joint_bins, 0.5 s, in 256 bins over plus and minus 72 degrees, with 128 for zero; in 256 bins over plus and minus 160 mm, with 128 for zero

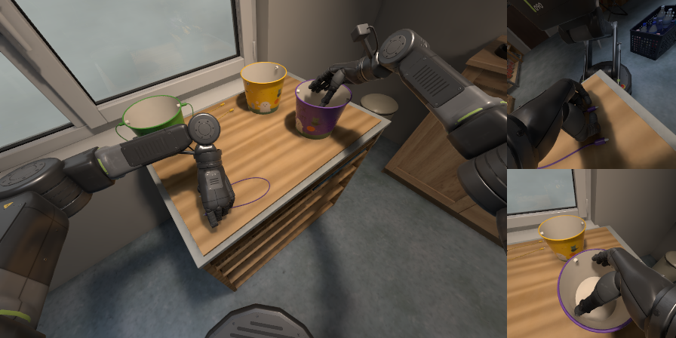R joints 105 18 -73 37 102 -56 14, 790 -94 139, -9 57 -82, 99 16 0, 96, tips 15 -12 123, 21 106 124, 4 107 125, -12 108 122, -28 105 102. L joints 91 40 -79 97 115 -104 -82, 418 178 7, -13 20 -97, 84 54 0, 9, tips 17 -30 106, 18 -64 108, 6 -43 74, -10 -40 66, -21 -39 60. Torso joints 105. Base. Head 9 34. Camera 231 13 459, 61 12 -78, 14 -99 -4

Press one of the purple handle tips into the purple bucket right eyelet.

128 128 123 128 133 131 126 255 128 128 128 128 128 128 128 128 128 128 128 128 128 128 128 128 128 128 128 128 128 128 26 128 128 128 128 128 128 128 128 128 128 128 128 128 128 128 128 128 128 128 128 128
